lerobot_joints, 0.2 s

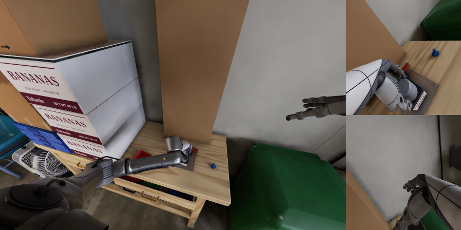R joints 38 65 4 130 -125 88 -77, 571 -253 564, 53 60 -60, 77 -64 4, 104, tips 9 -10 133, 25 112 135, 7 113 135, -11 113 131. L joints 27 32 -54 104 15 -65 45, 598 108 85, -1 2 -100, -94 34 2, 60, tips 12 -13 134, 25 -89 136, 7 -89 135, -11 -43 71. Torso joints 899. Camera 136 27 790, 74 26 -62, 33 -94 0
{"right_j1.pos": 37.6, "right_j2.pos": 64.8, "right_j3.pos": 4.1, "right_j4.pos": 130.2, "right_j5.pos": -124.9, "right_j6.pos": 88.2, "right_j7.pos": -77.1, "right_grip.pos": 100, "right_thumb_x.pos": 8.8, "right_thumb_y.pos": -9.9, "right_thumb_z.pos": 133.1, "right_index_x.pos": 24.9, "right_index_y.pos": 112.2, "right_index_z.pos": 134.9, "right_middle_x.pos": 6.5, "right_middle_y.pos": 112.7, "right_middle_z.pos": 135.3, "right_ring_x.pos": -11.4, "right_ring_y.pos": 113.1, "right_ring_z.pos": 131.4, "left_j1.pos": 27.1, "left_j2.pos": 32.0, "left_j3.pos": -54.0, "left_j4.pos": 103.7, "left_j5.pos": 15.1, "left_j6.pos": -65.1, "left_j7.pos": 45.1, "left_grip.pos": 58, "left_thumb_x.pos": 12.3, "left_thumb_y.pos": -12.5, "left_thumb_z.pos": 134.0, "left_index_x.pos": 25.3, "left_index_y.pos": -88.6, "left_index_z.pos": 135.8, "left_middle_x.pos": 6.8, "left_middle_y.pos": -88.8, "left_middle_z.pos": 135.4, "left_ring_x.pos": -11.0, "left_ring_y.pos": -43.1, "left_ring_z.pos": 71.4, "t1.pos": 898.6}

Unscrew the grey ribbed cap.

{"right_j1.pos": 37.6, "right_j2.pos": 64.9, "right_j3.pos": 4.1, "right_j4.pos": 130.2, "right_j5.pos": -124.9, "right_j6.pos": 88.2, "right_j7.pos": -77.1, "right_grip.pos": 100, "right_thumb_x.pos": 8.8, "right_thumb_y.pos": -9.9, "right_thumb_z.pos": 133.1, "right_index_x.pos": 24.9, "right_index_y.pos": 112.2, "right_index_z.pos": 134.9, "right_middle_x.pos": 6.5, "right_middle_y.pos": 112.7, "right_middle_z.pos": 135.4, "right_ring_x.pos": -11.4, "right_ring_y.pos": 113.0, "right_ring_z.pos": 131.4, "left_j1.pos": 34.8, "left_j2.pos": 40.8, "left_j3.pos": -60.3, "left_j4.pos": 102.9, "left_j5.pos": 39.0, "left_j6.pos": -49.1, "left_j7.pos": 19.1, "left_grip.pos": 58, "left_thumb_x.pos": 12.7, "left_thumb_y.pos": -12.6, "left_thumb_z.pos": 134.1, "left_index_x.pos": 25.3, "left_index_y.pos": -88.5, "left_index_z.pos": 135.8, "left_middle_x.pos": 6.8, "left_middle_y.pos": -89.3, "left_middle_z.pos": 135.4, "left_ring_x.pos": -11.0, "left_ring_y.pos": -43.1, "left_ring_z.pos": 70.8, "t1.pos": 898.6}
